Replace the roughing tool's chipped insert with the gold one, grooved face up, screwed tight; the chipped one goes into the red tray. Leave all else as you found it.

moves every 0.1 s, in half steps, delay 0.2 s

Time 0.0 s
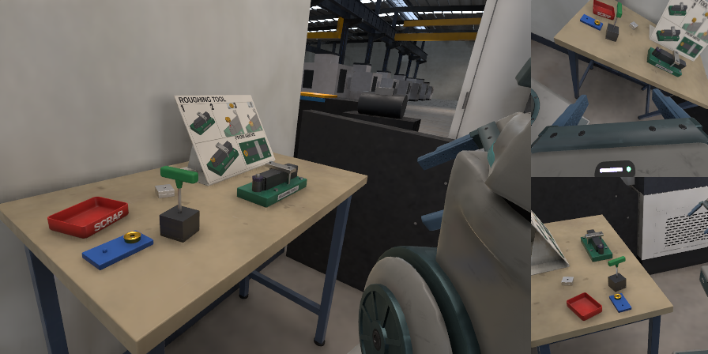C519 R555534344440562550530460586110e541446263

hold
B505500500
B518500500
B535500500
B546500500
B546500500
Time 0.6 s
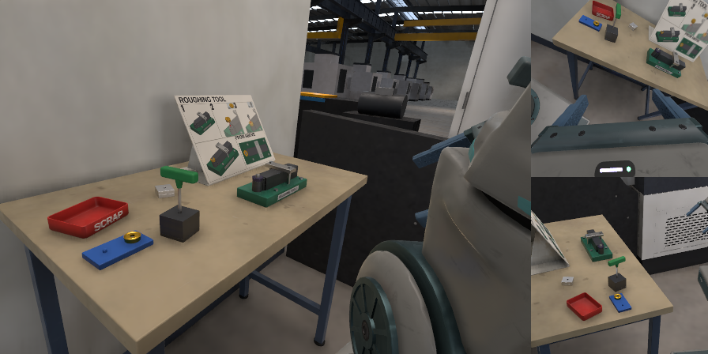C519 R552534347440562550530459586110e539446266

B537500500
B522500500
hold
hold
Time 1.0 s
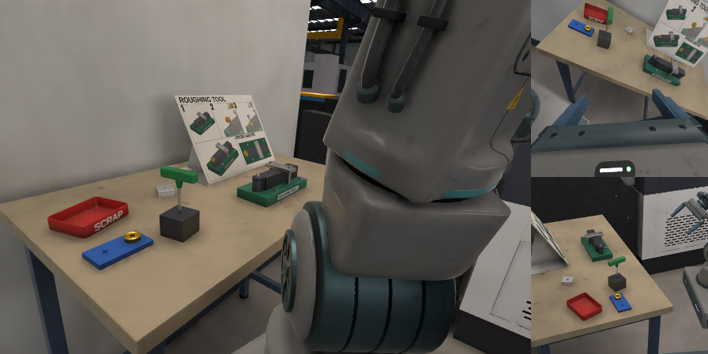C519 R541535361440562550530460586110e528446280

hold
hold
hold
hold
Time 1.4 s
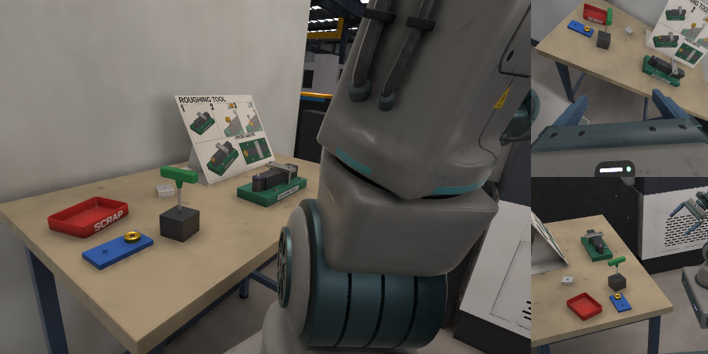C519 R541534361440562550530460586110e526446281

hold
R496502505497496497500
R491504514493488491500
R482508528487476483500
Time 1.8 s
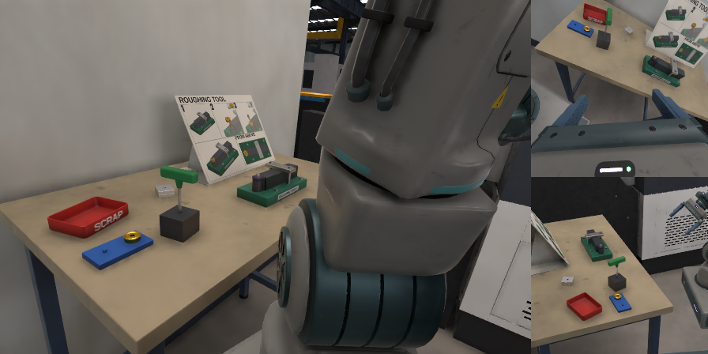C519 R541534361440562550530460586110e527446281

R468512542481464474500
R452514557478452467500
R435514570479444459500
R413514584483438452500
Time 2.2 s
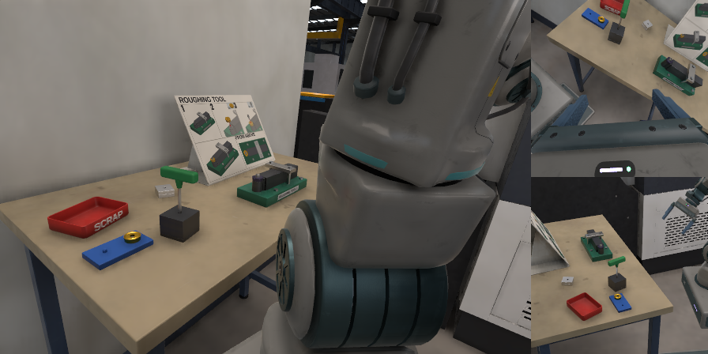C519 R536536368441575530506467594110e527444289

R386512589490434450500
R357510585496432452500
R333510577503432456500
R316510558509436463500
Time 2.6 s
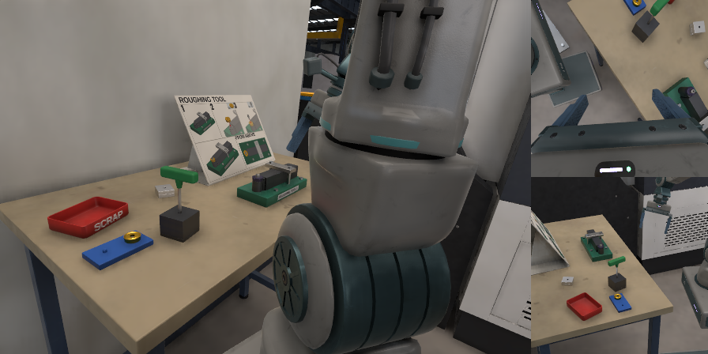C519 R516539385465594498454485587110e522443308

R311512537513440470500
R323510516514448477500
R347508501514458486500
R382506492511470493500
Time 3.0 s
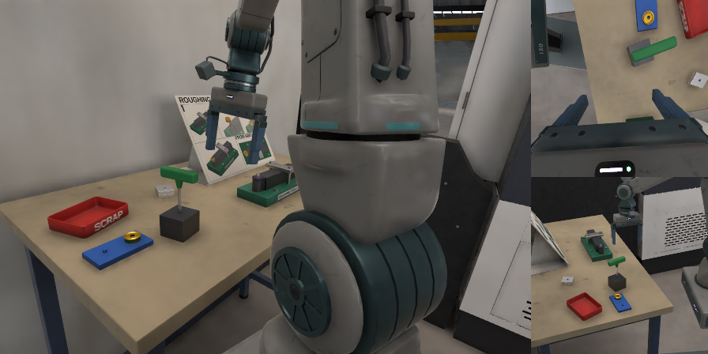C519 R478542396494600494418498557110e509445323

R427504491507482498500
R470502496504492499500
hold
hold
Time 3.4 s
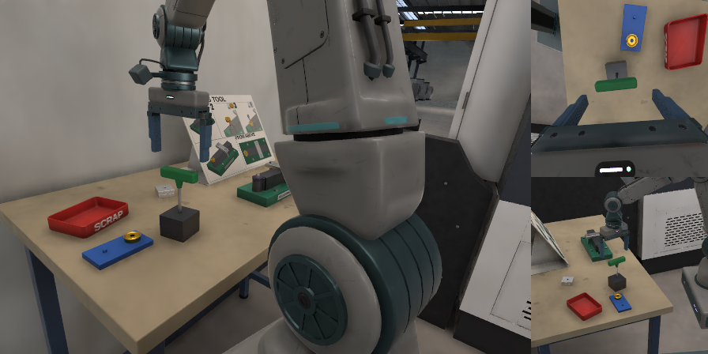C519 R457543395500600500408500539110e499448327

hold
hold
hold
R503520491500498500500
R506540483
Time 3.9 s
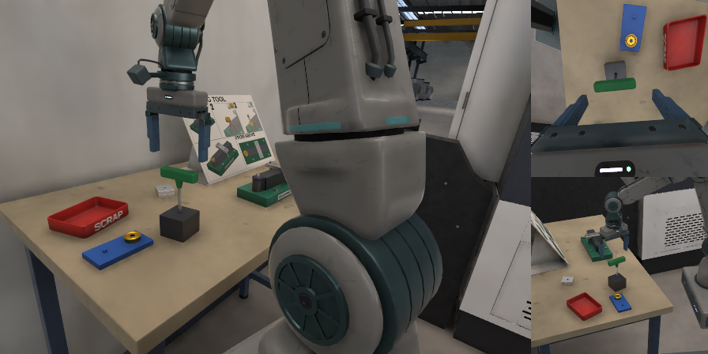C519 R457543395500600500408500539110e499448327

R505556485500498500500
R503560491
R503558497
R501546498
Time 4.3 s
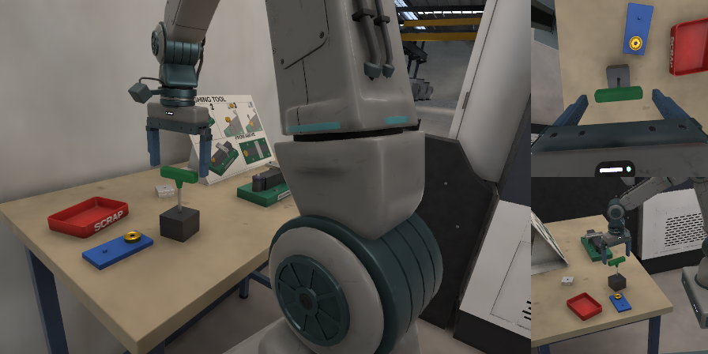C519 R458552393500600500407500538110e498448327

R500526500
hold
hold
hold
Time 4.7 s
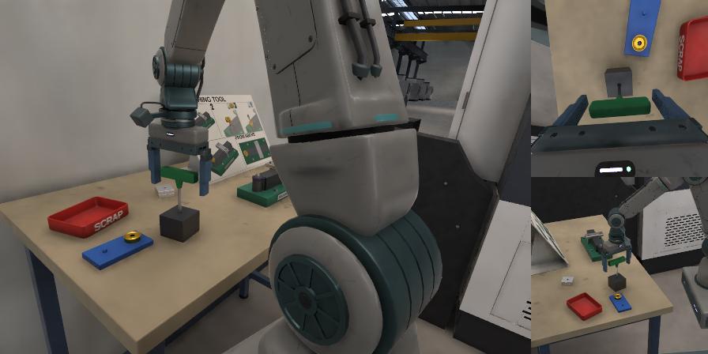C519 R458560392500600500407500538110e495450331

R500500500500500500460
R500500500500500500460
R500500500500500500460
R500500500498500499490
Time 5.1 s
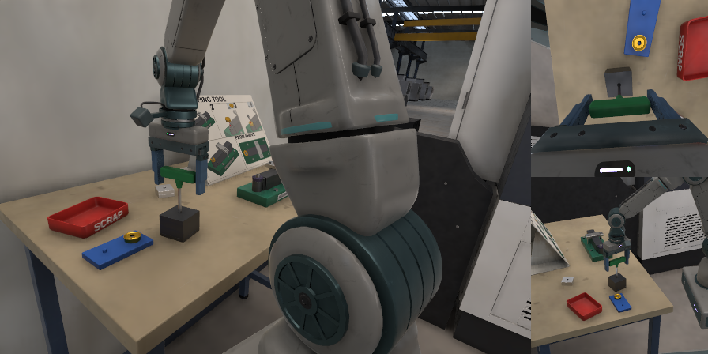C519 R458560392500600500407500538083e495450331

R500500500498500499490
R500500500500500500490
hold
hold
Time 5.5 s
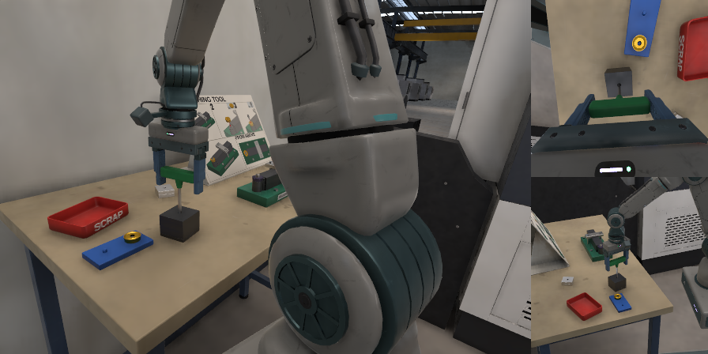C519 R458560392500600500407500538083e495450331

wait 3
R500476500
R500448500
R502422501
R505412504
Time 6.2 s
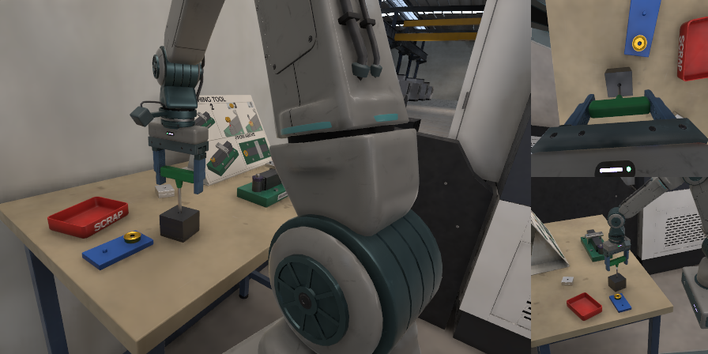C519 R458558392500600500407500538083e496449330

R518412521
R531424539
R537454545
R533480544
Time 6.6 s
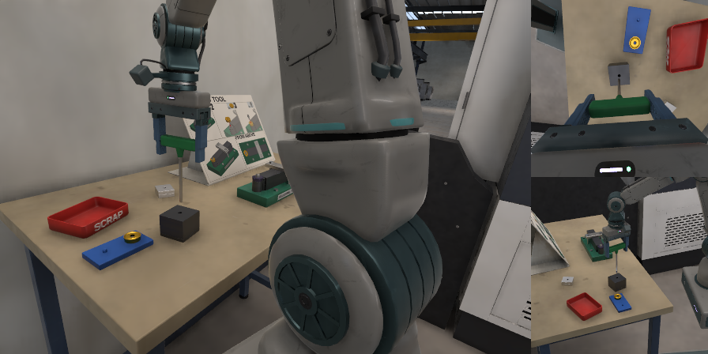C519 R459541394500600500407500538083e501447325

R520496526
hold
hold
hold
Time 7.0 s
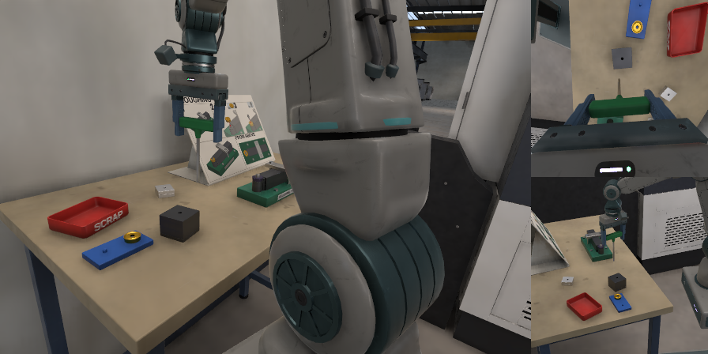C519 R466535402500600500407500538083e502447327

R508498513503514503500
R520494528509530505500
R531492543514548509500
R540490554516562510500
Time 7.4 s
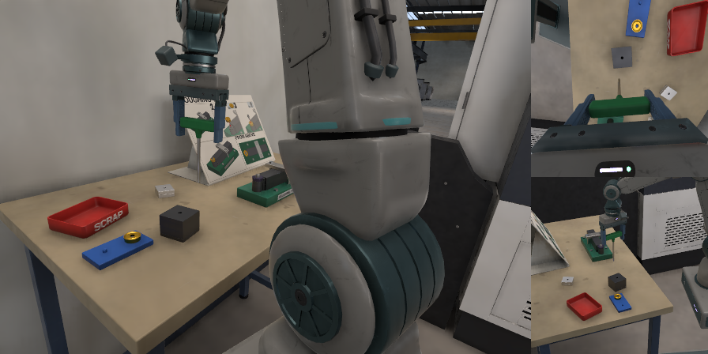C519 R466535403500600501409499541083e502447327

R546490563514572514500
R548492568512576515500
R551496567506576513500
R551496565502576511500
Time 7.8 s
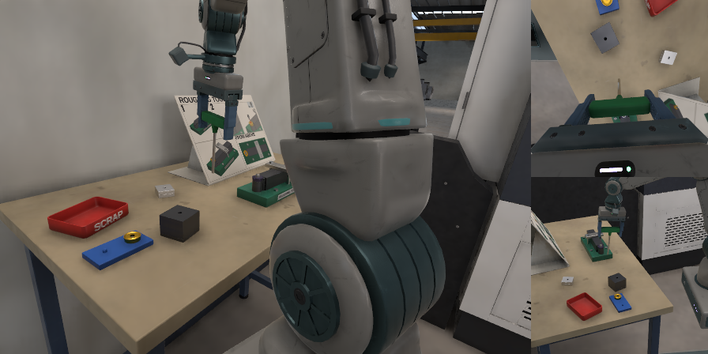C519 R474533414495599512434488574083e504447327

R551498565499576510500
R552500563494576511500
R551504560488576509500
R551506558485576505500
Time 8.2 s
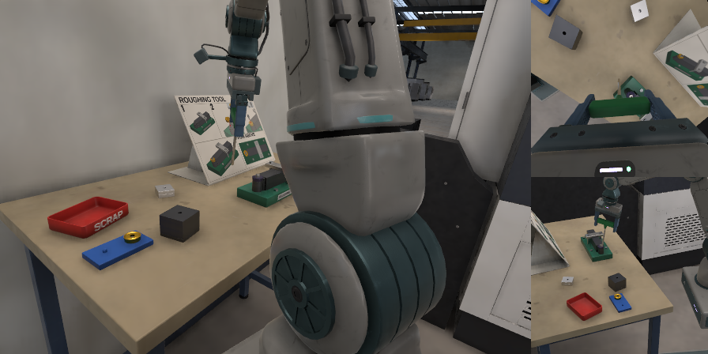C519 R485532427495598517485482597083e502449334

R547508553482572502500
R543510547481564500500
R530518534485546499500
R519522519490528499500
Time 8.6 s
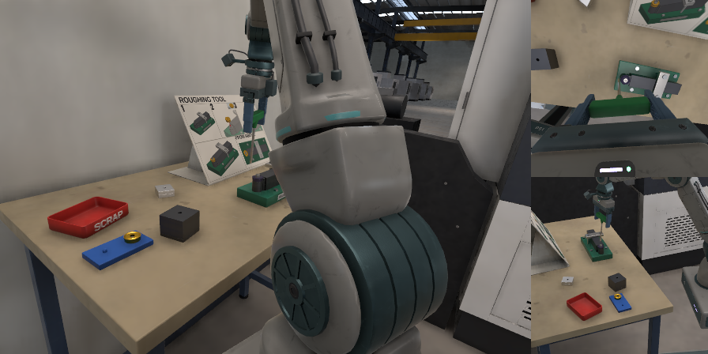C519 R495533439499600509539493592083e497456348

R508514507
hold
R500500500
R500500500500500500500
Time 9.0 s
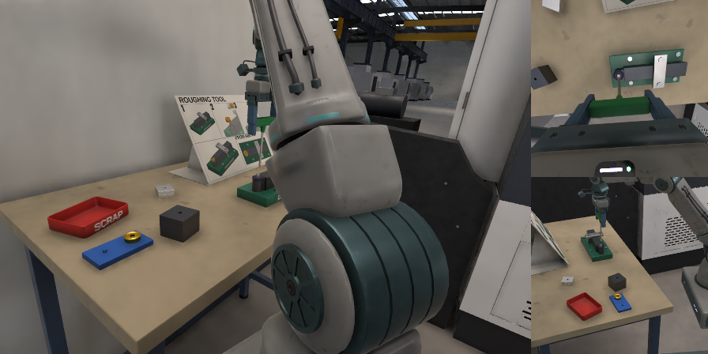C519 R500537444501600500560499580083e495463357

hold
R498504499
R498506499
R498508499
R498508499
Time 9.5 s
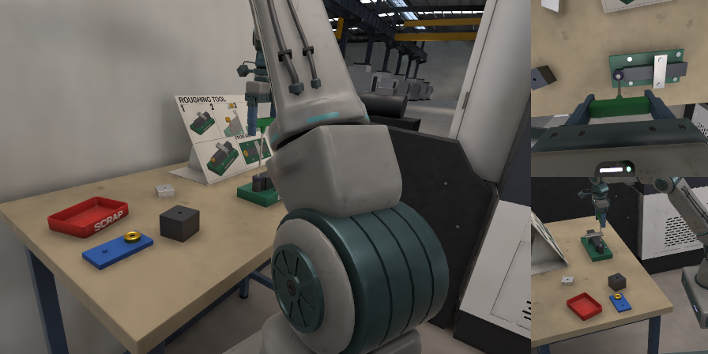C519 R500537444501600501560499580083e495463357

R496510499
R496510501
R497508501
R497508501
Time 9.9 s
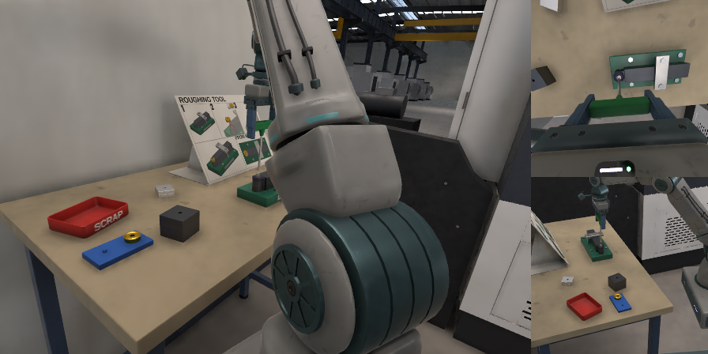C519 R499539444501600500559499580083e495463358

R500508500
R500510500
R500510500
R500510500
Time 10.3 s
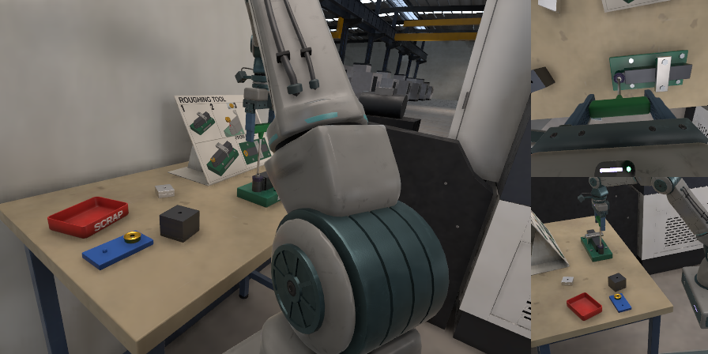C519 R499541445501600501559499580083e495464358

R500508500
R500508500
R500500500
hold
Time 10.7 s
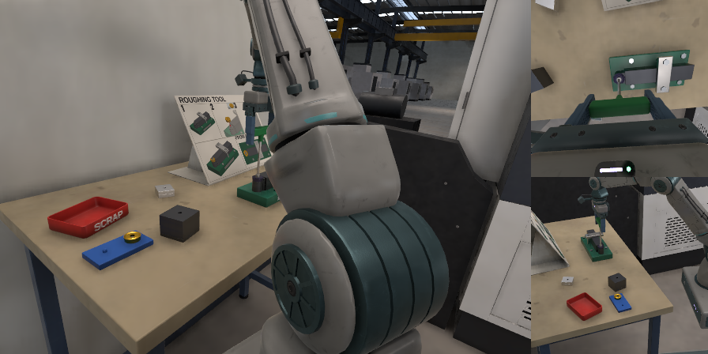C519 R499543444501600501559499580083e494464358

hold
hold
hold
hold
hold
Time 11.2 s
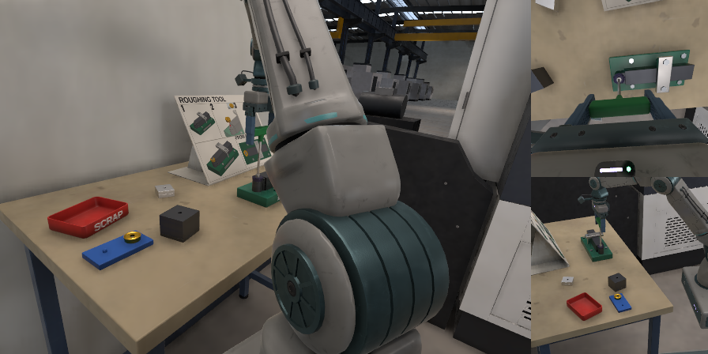C519 R499543444501600500559499580083e494464358

R500500500500484500500
R500502500500462500500
R500504500502438501500
R500506500502416501500
R499506502500404500500
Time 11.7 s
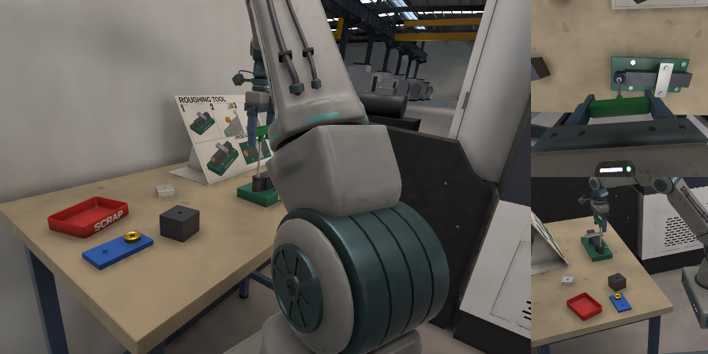C519 R499543444501600501544499590083e495464358

R499506502500400500500
R498506499500400500500
R498506499502400501500
R498506499500400500500
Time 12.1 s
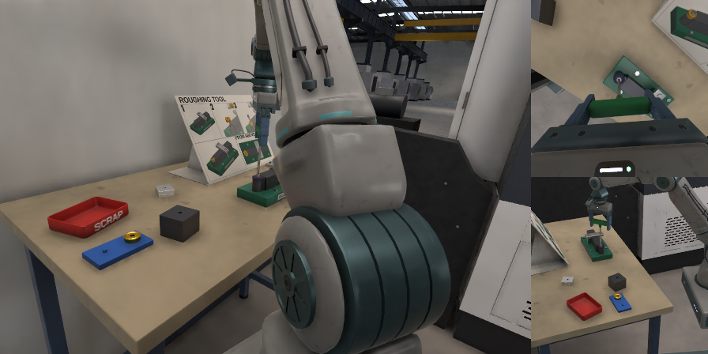C519 R499543445500600501478499597083e499463359

R500506500500400500500
R500506500500400500500
R500508500500400500500
R500508500500402500500
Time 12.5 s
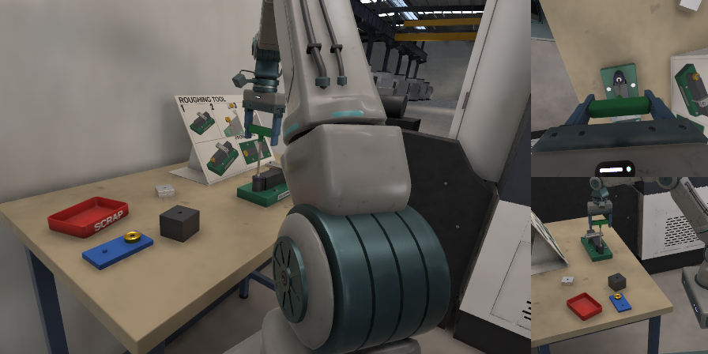C519 R499543444499600501419499558083e504462359

R498508499500402500500
R498508499500400500500
R498510499501400498500
R500510500500400500500
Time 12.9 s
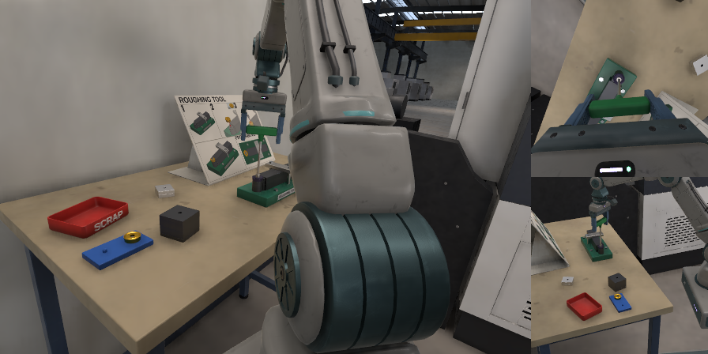C519 R499543444499600501400499491083e508462359

R500510500500400500500
R500510500500400500500
R500510500501400498500
R500512500501400498500
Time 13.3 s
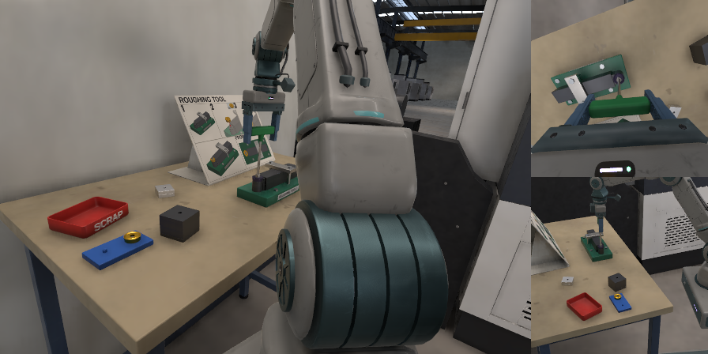C519 R499543444499600500431499427083e512462360

R500512500500400500500
R502512501500402500500
R500512500500402500500
R500512500501400498500
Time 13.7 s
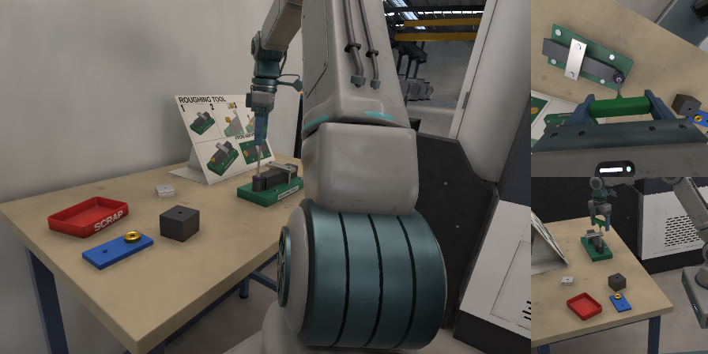C519 R499543444499600499496499400083e516462361

R500512500501400498500
R502512501500400500500
R502514501500400500500
R501514503500408500500
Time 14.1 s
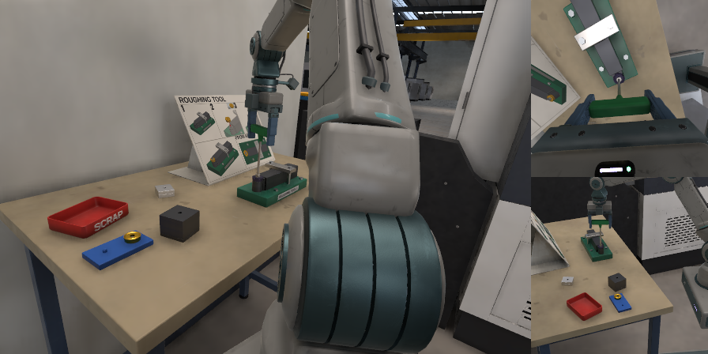C519 R499543444500600500563499422083e520463362

R499512502500424500500
R499512502500446500500
R500512500500472500500
hold
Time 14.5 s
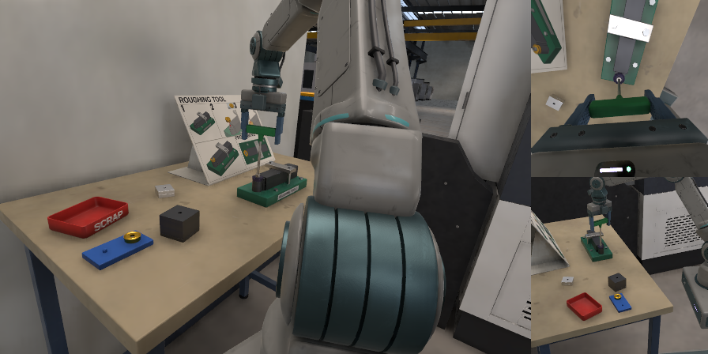C519 R499543444501600500596499472083e524464363

hold
R499502502
R498490499500502500500
R493478491504514501500
